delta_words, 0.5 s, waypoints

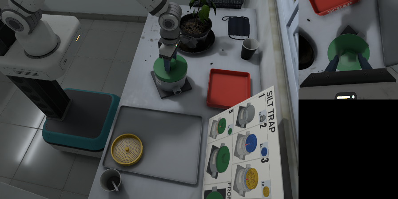R 27 695 627, 0 100 0, -43 0 -90, 61. Base. Camera 819, -7 84 54, 100 9 0

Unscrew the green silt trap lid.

R left 1 up 1 near 1 cw 40 B500500500
